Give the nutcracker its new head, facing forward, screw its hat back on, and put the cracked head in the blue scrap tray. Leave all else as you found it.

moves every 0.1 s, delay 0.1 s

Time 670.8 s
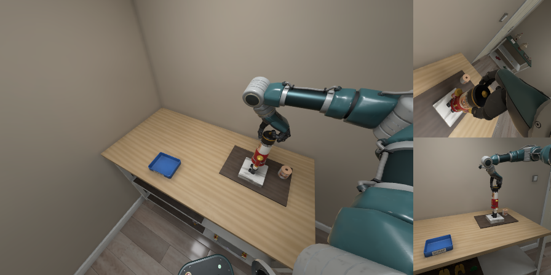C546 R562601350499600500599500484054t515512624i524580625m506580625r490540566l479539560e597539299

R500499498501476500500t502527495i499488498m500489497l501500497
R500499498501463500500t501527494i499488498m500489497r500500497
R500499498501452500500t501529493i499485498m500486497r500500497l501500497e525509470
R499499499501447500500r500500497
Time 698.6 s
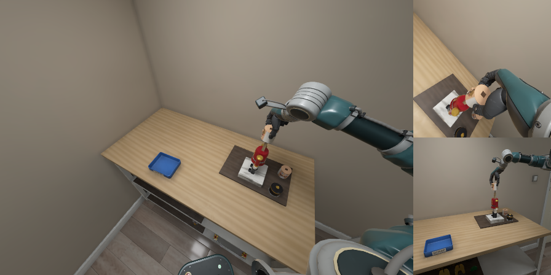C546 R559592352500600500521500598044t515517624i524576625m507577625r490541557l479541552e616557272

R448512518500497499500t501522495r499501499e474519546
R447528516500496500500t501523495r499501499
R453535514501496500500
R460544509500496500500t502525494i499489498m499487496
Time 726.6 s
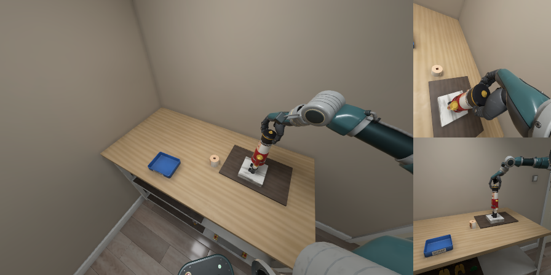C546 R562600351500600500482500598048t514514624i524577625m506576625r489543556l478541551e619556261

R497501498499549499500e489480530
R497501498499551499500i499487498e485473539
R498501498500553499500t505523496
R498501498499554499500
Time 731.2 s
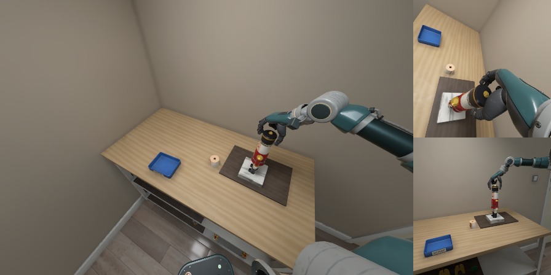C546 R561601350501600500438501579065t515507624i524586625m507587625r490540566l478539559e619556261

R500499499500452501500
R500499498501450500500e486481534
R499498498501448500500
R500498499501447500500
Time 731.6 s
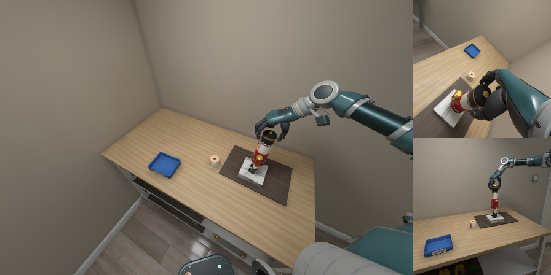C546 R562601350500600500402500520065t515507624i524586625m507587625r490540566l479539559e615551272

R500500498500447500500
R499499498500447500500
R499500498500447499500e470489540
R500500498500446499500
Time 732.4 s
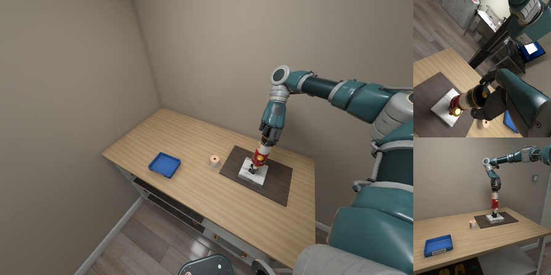C546 R562601350499600501480500402065t515507624i524586625m507587625r490540566l479539559e595540301

R500499499500471499500
R500499498500485499500
hold
hold
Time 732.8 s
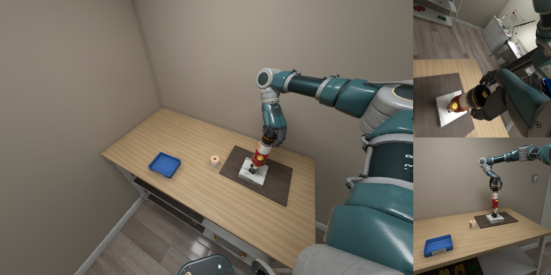C546 R562601350500600500524500403064t515507624i524586625m507587625r490540566l479539559e592538304

R499500499i500499500m500499500
Rt500506500i500494500m500494500
Rt500511500i500489500m500489500
R499499499500503500500t500507500i499497500m500497500r500500499
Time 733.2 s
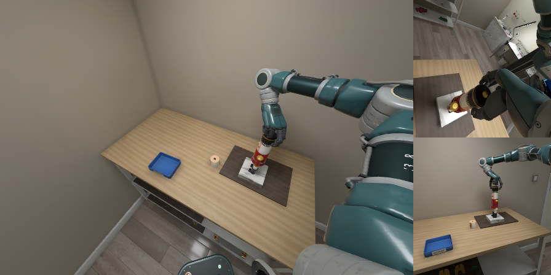C546 R562601350500600500524500403058t515510624i524583625m507583625r490540566l479539559e591538304

R499499498500506500500t500516498i499494499m500494498r500500497l501501498
R499499498500514500500t502526495i499490498m499490497
R499499497500525500500t502528494i499488498m499488497r500500497l501500497e505501495
R499499497500538500500t503529493i499486498m499486497r500500497l500500498
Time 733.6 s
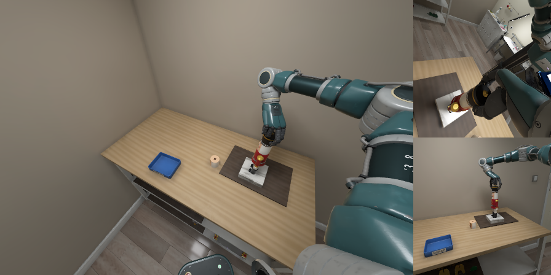C546 R562601350500600500503500400048t515515624i524578625m506578625r490540563l479540557e592539303

R499499497500547500500t503529493i499485498m500486497r500500497l500500498
R499499497500552500500r500500497l500500498e521507480
R499499497500554500500i498486498r500500497l500501498
R498499497500554500500t503527494i498488498m500488497l500501498
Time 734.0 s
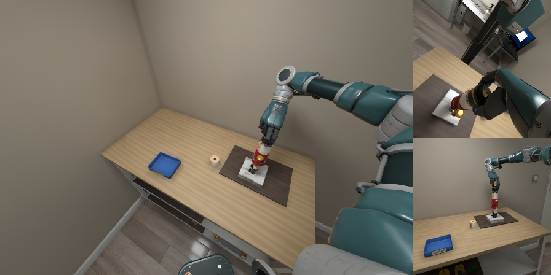C546 R562601350501600500436500424047t514515624i524577625m506578625r490540559l479540554e601541295

R498499497500554500500t503525495i498489498m500489498r500501498l500501498e528509464
R498499497500553500500t503523496i499490499m500491498r500501498l500501498
R497499498500553501500t503521496i499491499l500501498
R497499498501554501500t503520497i499492499m500492499r499501499
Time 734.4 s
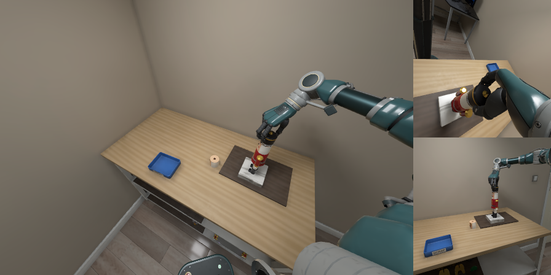C546 R562601350501600499400501491048t514515624i524577625m506578625r490541557l478541552e612547279

R498500498501553500500t503519497
R497500498500551500500r500501499
R497500498500548500500t504521497m500491498r500502499
R498500498500546500500t505522496i499491499
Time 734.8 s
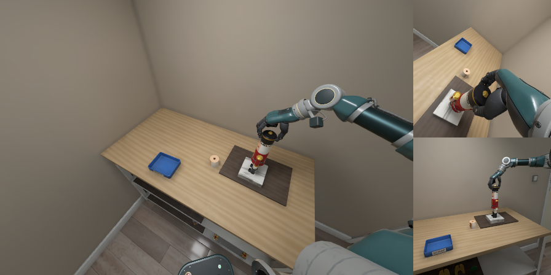C546 R562601351501600499416501554048t513515624i524577625m506578625r490542556l478542551e617553267

R498500498500545500500
R498500498500545500500
R498500498500545500500i498490498m500490498
R498500499500545499500t505523496i498489498
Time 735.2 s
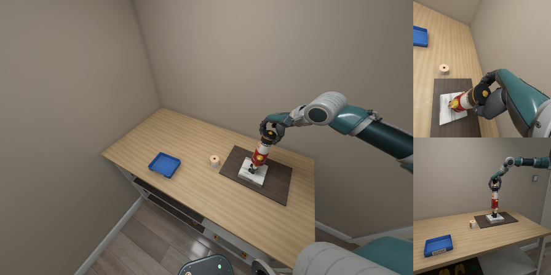C546 R562601351500600500467500594048t514515624i524578625m506578625r490543556l478542551e619557261

R498500499500547499500
R498500499500549499500t504525495i499488498m500489497
R498500499500551500500
R499500499499553500500e479469544
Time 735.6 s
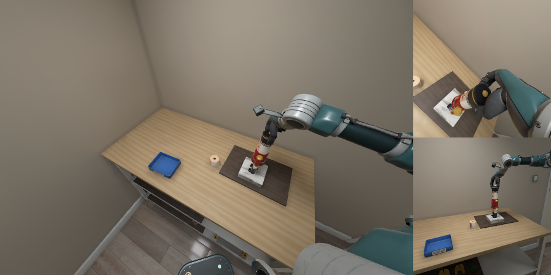C546 R562601351500600500535500594048t515515624i523578625m506578625r490543556l478542551e617553269

R499500499499554499500
R500499499499554498500
R500500498499554499500e471484539
R500499498499553500500
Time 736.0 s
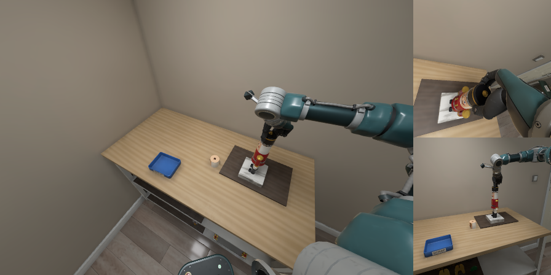C546 R562601351500600500591500541048t515515624i524578625m506578625r490543556l478542551e607541288

R500499498499544499500
R500499499500533499500
R500499498500520500500
hold
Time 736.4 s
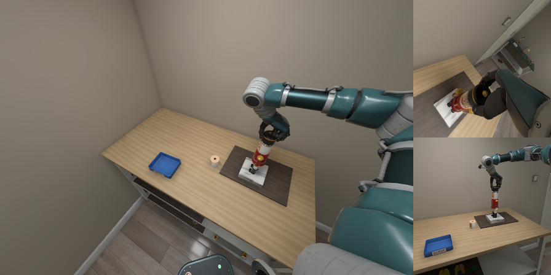C546 R562601350500600500599500485048t516515624i524578625m506578625r490543556l478542551e598539298

Rt502525495m501489498
hold
Rt501522496i498490499m500491498
Rt500509499i499496500m500496499
R500499499500499500500t500499500i500501500m499500500
R500499499500498500500t500499500m500501500
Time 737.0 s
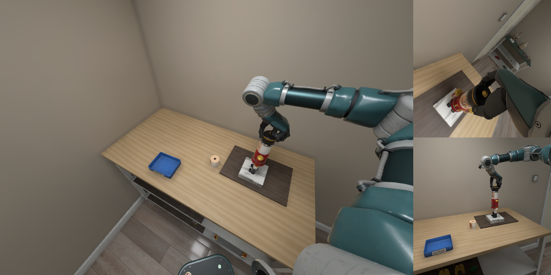C546 R562601350500600500598500481049t516514625i523578625m506578625r490543556l478542551e597539299

R500500498500496500500t500499500i500502500m500502500e501497498
R499500498500487500500t500499500i500503500m500503500
R499499499500477500500t500497500i500505500m500505500
R499499498501465500500t499494500i500506500m500506500r500499502l500500503
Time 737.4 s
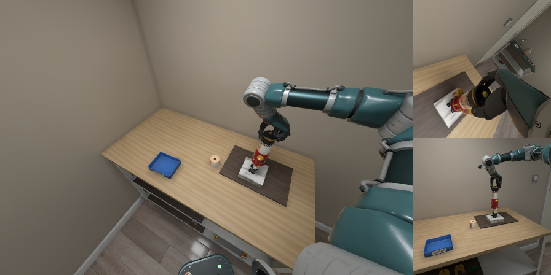C546 R562601350500600500600500495055t516511625i524581625m506580625r490543556l478542551e598538298

R499499498501454500500t499495500i500505500r500498506l500499503
R498500498501449500500t499498500m501503500r500498504l501498506e529513464
R498499499501447500500r500498506l501499503
R497499499501447500500r500499505l500500503
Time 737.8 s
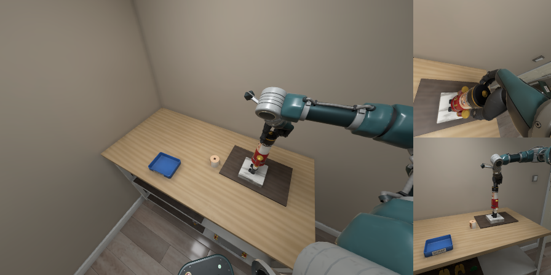C546 R562601351500600500581500559065t515506625i524586625m506586625r490541561l478540556e607542288

R497500499501447500500l500500502
R498500499501448501500r500500502
R498499499501449501500r500500501
R499498499501451501500l500500501
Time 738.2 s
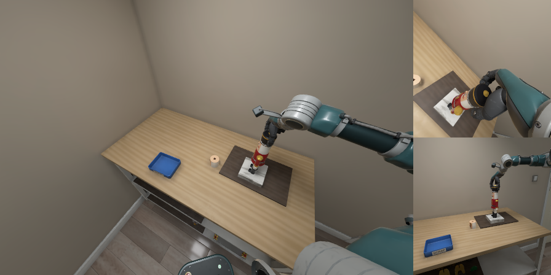C546 R561601351501600499507501600065t515507625i524586625m507586625r490540566l478540558e618554266

R499499499501454501500
R499499499501456501500e501508489
R499499499500456501500l501499501
R499498499500456501500
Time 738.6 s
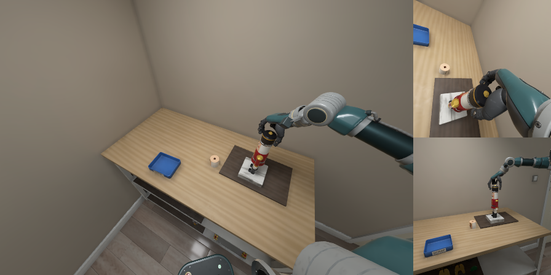C546 R562601351501600500451501587065t515507625i524586625m507586625r490540566l478540559e619557261

R499499499501454501500
R499499498501453501500
R500499498500451500500
R500499499500448500500e484480538
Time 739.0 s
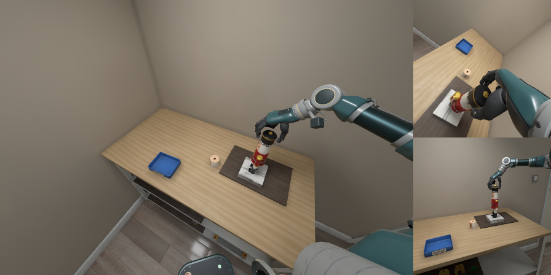C546 R562601350500600500407500537065t515507625i524586625m507586625r490540566l479539560e617553267

R499499499501447500500
R499498499501447500500
R500499498500447500500
R500499498500447499500e470487542
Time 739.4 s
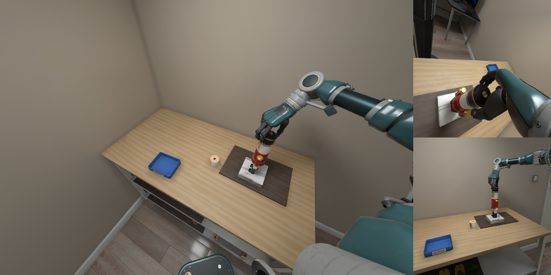C546 R562601350500600501408500461065t515507625i524586625m507586625r490540566l479539560e609546284

R500500498500447499500
R500499498500446499500e471490532
R500500498500446499500e474490525
R500499498500447498500
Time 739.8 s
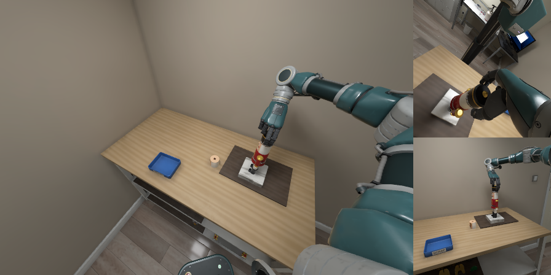C546 R562601350499600501463500407065t515507625i524586625m507586625r490540566l479539560e598542298

R500499498500455498500e484494513
R500500498500466498500
R501500498500480499500
R500499499500492499500
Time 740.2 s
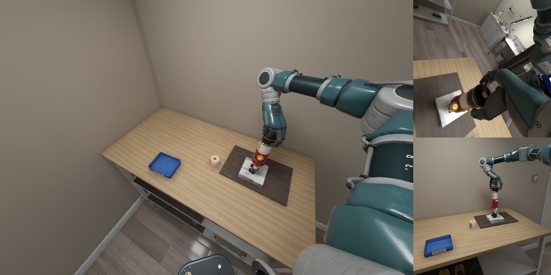C546 R562601350500600500521500402065t515507625i524586625m507586625r490540566l479539560e592538304

hold
hold
Ri500499500m500499500
R498500498501501500500t500506500i500493500m500493500
R499500498501503500500t500511500i500489500m500489500
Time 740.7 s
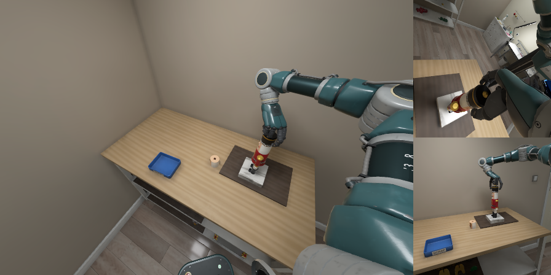C546 R562601350500600500524500403065t515507625i524586625m507586625r490540566l479539560e591538304

R499499498500506500500i500495500m500495500
R499499498500514500500t500498500i500495500m500495500
R499499498500525500500t501508499m499496499r500500499l500500499e504502497
R499499498500538500500t502520497i499491499m499491498r500500497l500500497
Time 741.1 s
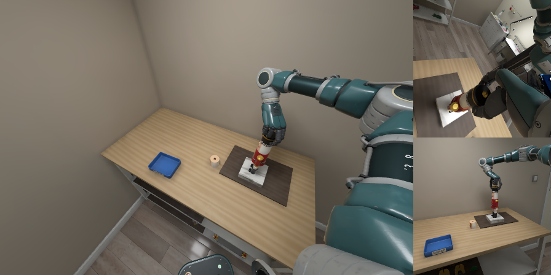C546 R562601350500600500514500401052t514512625i524578625m507579625r490540566l479539560e592539304

R499499499500547500500t503530494i499488498m499488497l501500497
R499499498500552500500t503528494m500488496r500500497e520506482
R499499497500553500500t503530493i498484497m500484496r500500497l501501497
R498499497500553501500t503528494
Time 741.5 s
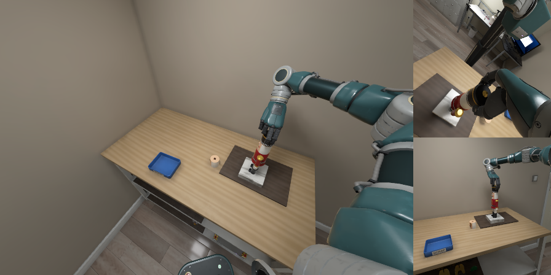C546 R562601350501600500451500413047t515515624i524577625m506577625r490540563l479539557e598541298

R498499498501553501500t503527494i498485497m500485496r500500497l500500498e528511465
R498499498501553500500t502525495i499487498m500487497r500500497l500500498
R498499498500553500500t502522496i499488498m500489497l500500498
R498499498500553500500t502520497i499490499m500490498r500501498l500501498
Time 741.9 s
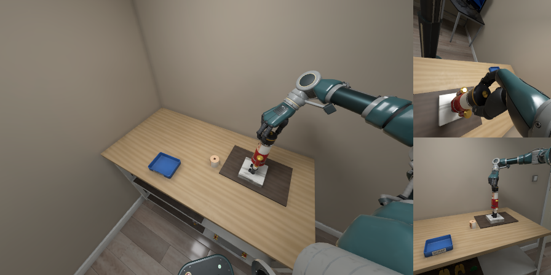C546 R562601350501600500404501473047t514514625i524576625m506577625r490540559l479540554e609545283

R498499498501552500500t503519497i498491499m500491498
R498500498501550500500t503518497r500501499l500501499
R498500498501548500500t503516498i499492499r499501499l500501499
R498500498500546500500m500491498
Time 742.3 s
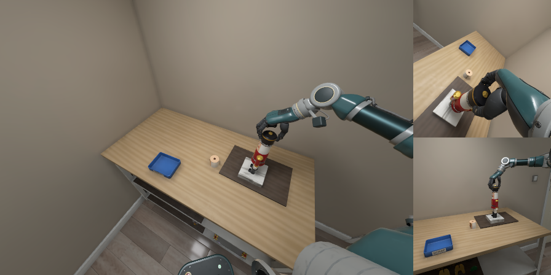C546 R562601351500600499412501547048t514514624i524576626m506577625r491541557l479541552e617553267

R498500498500544500500t504518498i499491499r499501499l500501499
R498500498500544499500t504519497i499491498r500501499
R498500498500544499500
R498500498500544499500
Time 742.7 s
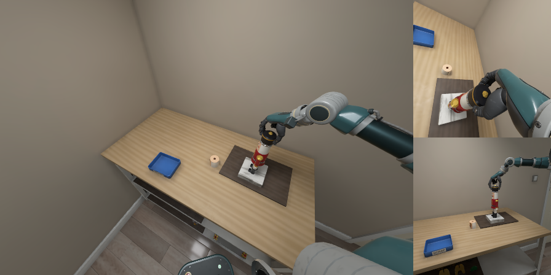C546 R562601351499600499460500592048t514514624i524576626m506577625r490542556l478542551e619557260

R498500498500546499500t504520497i499489499m500489498r500501500
R498500498500549499500t504522496i498488498m500488497
R498500498499551499500
R499500498499553499500e478471546
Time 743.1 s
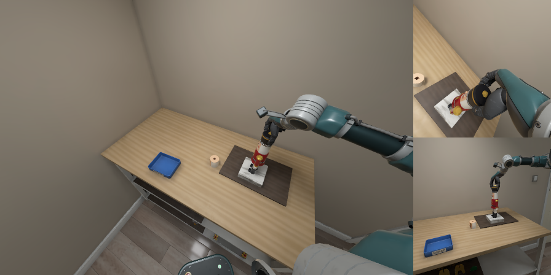C546 R562601351499600500527500596048t515514624i524577626m506577625r490543556l478542551e617553269

R499500498499553498500t503521496
R499499498499553498500e471474544
R499499498499553499500
R499499498499553499500e472488534
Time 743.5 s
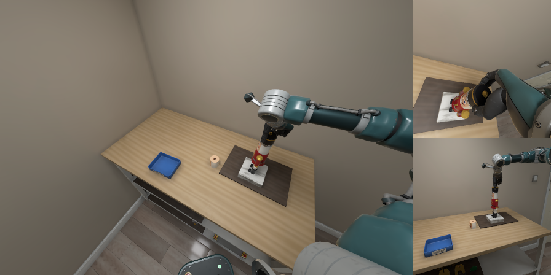C546 R562601351499600501587500550048t515514624i523577625m506577625r490543556l478542551e607542288

R499499498499544499500t502523496
R499499498499532499500
R499499498499519500500
hold
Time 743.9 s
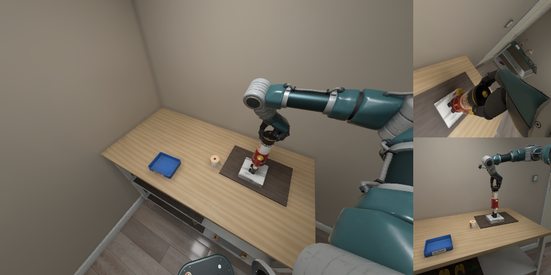C546 R562601350500600501599500488048t515514624i523577625m506577625r490543556l478542551e597539298

hold
Rt501519497i499490499m501490498
R499499498500499500500t500508499i500496499m500496499
R499499498500497500500t500499500i500501500m499500500
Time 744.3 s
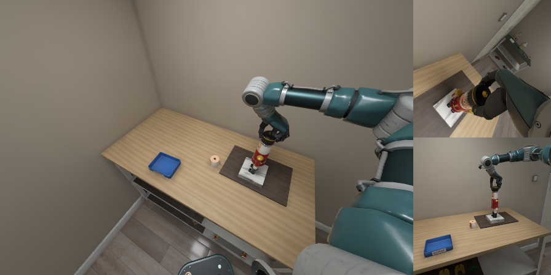C546 R562601350500600500598500481048t516514624i524577625m506577625r490543556l478542551e596539299

R499499499500494500500m500501500
R499499499500486500500t499499500i500502500m500502500
R499499499500475500500t499498500i500502500m500502500e511500488
R499499498501462500500t499496500i500505500m500505500
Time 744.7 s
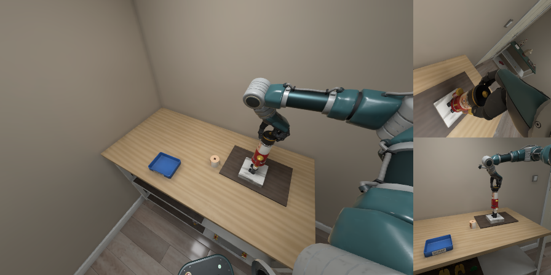C546 R562601350500600500600500497053t516512624i524579625m506579625r490543556l478542551e598539298

R499500498501453500500t499494500i500507500m500508500r500498504l500499501
R499500498501448500500t500496500m501506500r500499504l501498505e529513462
R498500499500447500500r500500505l500498504
R497499499500447501500r500499505l501498506
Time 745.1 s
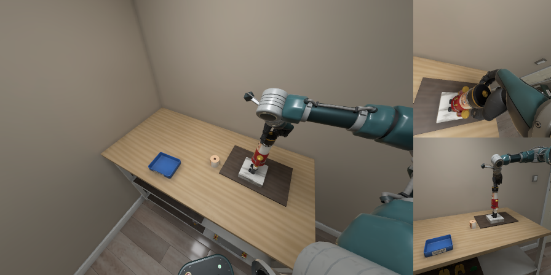C546 R562601351500600500578500562065t515507625i524586625m506586625r490541560l478540554e607542287

R498499499501447501500r500499505
R498499498501448501500t500501500r500498503l501500504
R498499498501450500500r500500502l500500502
R499499499501452501500
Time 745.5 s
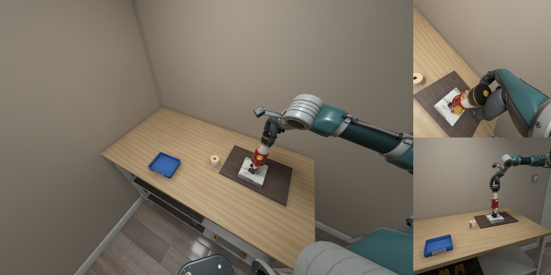C546 R561601351501600499513501599065t515507624i524586625m506586625r490540565l479539559e617552269

R499499500501454501500
R499499499501456501500
R499499499501456501500
R499499499501456502500
